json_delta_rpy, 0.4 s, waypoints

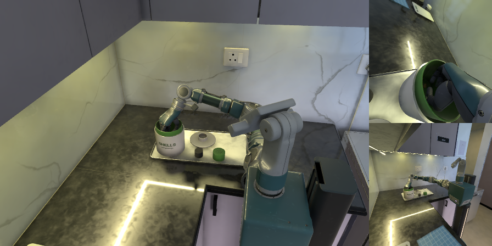R 476 -462 87, 1 -1 -100, 67 74 0, 4, tips 18 33 107, 18 60 108, 7 44 71, -10 40 63, -22 41 56. Base. Camera 133 548 884, 21 -80 -56, -97 -24 -3

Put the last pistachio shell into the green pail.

{"arm": {"position": {"x": -0.2, "y": -0.5, "z": 13.1}, "thumb": {"thumb_x": 0.0, "thumb_y": 0.2, "thumb_z": 0.0}, "index": {"index_x": -0.1, "index_y": -0.1, "index_z": -0.1}, "middle": {"middle_x": 0.0, "middle_y": -0.2, "middle_z": 2.5}, "ring": {"ring_x": 0.0, "ring_y": 0.0, "ring_z": 2.0}, "little": {"little_x": 0.0, "little_y": -0.2, "little_z": 1.8}}, "base": {"forward": -0.1, "left": 0.1, "turn_left": 0.0}}
